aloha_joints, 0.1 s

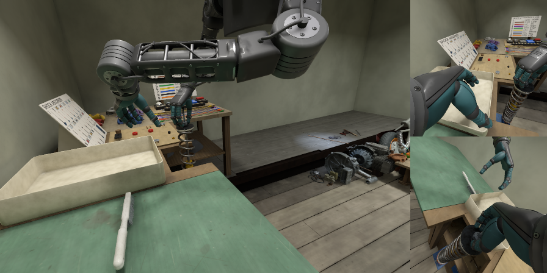R joints 7 32 -61 121 -1 -66 38, 323 -15 967, 0 -1 -100, 85 52 -1, 31, tips 15 24 124, 24 70 126, 7 70 125, -10 40 66. L joints 28 32 -35 84 84 -75 -29, 480 128 1032, -43 -25 -87, -51 86 0, 91, tips 15 6 124, 21 -99 125, 4 -100 125, -13 -99 121. Torso joints 572. Base. Camera 517 736 1182, -33 -88 -35, -93 37 -7
[0.483, 0.563, -0.611, 1.470, 1.470, -1.313, -0.508, 0.94, 0.015, 0.006, 0.124, 0.021, -0.099, 0.125, 0.004, -0.100, 0.125, -0.013, -0.099, 0.121, 0.119, 0.558, -1.068, 2.117, -0.021, -1.149, 0.666, 0.33, 0.015, 0.024, 0.124, 0.024, 0.070, 0.126, 0.007, 0.070, 0.125, -0.010, 0.040, 0.066, 0.572, 0.000, 0.000, 0.000]

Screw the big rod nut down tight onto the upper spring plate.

[0.484, 0.565, -0.610, 1.472, 1.471, -1.315, -0.506, 0.94, 0.015, 0.006, 0.124, 0.021, -0.100, 0.125, 0.004, -0.100, 0.125, -0.013, -0.099, 0.122, 0.343, 0.691, -1.186, 2.087, 0.424, -0.927, 0.236, 0.32, 0.015, 0.024, 0.124, 0.024, 0.070, 0.126, 0.007, 0.071, 0.125, -0.010, 0.040, 0.065, 0.571, 0.000, 0.000, 0.000]
